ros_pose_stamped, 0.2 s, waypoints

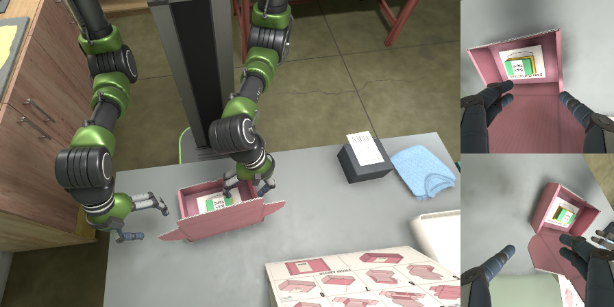R 541 -159 184, 7 44 -90, -58 74 32, 70, tips 0 -44 145, 12 43 146, -12 43 147. L 482 87 148, 15 -22 -96, 13 97 -20, 72, tips 0 44 145, 12 -45 147, -12 -46 147. Base. Camera 708 51 819, -46 1 -89, 12 99 -5
right_pose: {position: {x: 0.5410, y: -0.1592, z: 0.1838}, orientation: {x: -0.292, y: 0.929, z: 0.205, w: 0.101}}
right_gripper: {position: 0.0697}
right_thumb: {thumb_x: 0.0000, thumb_y: -0.0440, thumb_z: 0.1454}
right_index: {index_x: 0.0115, index_y: 0.0428, index_z: 0.1464}
right_middle: {middle_x: -0.0115, middle_y: 0.0428, middle_z: 0.1466}
left_pose: {position: {x: 0.4822, y: 0.0874, z: 0.1483}, orientation: {x: 0.057, y: 0.989, z: -0.106, w: 0.084}}
left_gripper: {position: 0.0723}
left_thumb: {thumb_x: 0.0000, thumb_y: 0.0439, thumb_z: 0.1454}
left_index: {index_x: 0.0115, index_y: -0.0452, index_z: 0.1468}
left_middle: {middle_x: -0.0115, middle_y: -0.0456, middle_z: 0.1468}
base: {forward: 0.0000, left: 0.0000, turn_left: 0.000}

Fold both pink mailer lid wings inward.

right_pose: {position: {x: 0.5674, y: -0.1334, z: 0.1871}, orientation: {x: -0.294, y: 0.928, z: 0.200, w: 0.109}}
right_gripper: {position: 0.0704}
right_thumb: {thumb_x: 0.0000, thumb_y: -0.0444, thumb_z: 0.1455}
right_index: {index_x: 0.0115, index_y: 0.0432, index_z: 0.1465}
right_middle: {middle_x: -0.0115, middle_y: 0.0428, middle_z: 0.1465}
left_pose: {position: {x: 0.4901, y: 0.1494, z: 0.1792}, orientation: {x: 0.137, y: 0.969, z: -0.170, w: 0.113}}
left_gripper: {position: 0.0527}
left_thumb: {thumb_x: 0.0000, thumb_y: 0.0279, thumb_z: 0.1434}
left_index: {index_x: 0.0115, index_y: -0.0332, index_z: 0.1458}
left_middle: {middle_x: -0.0115, middle_y: -0.0336, middle_z: 0.1458}
base: {forward: 0.0003, left: 0.0000, turn_left: 0.000}
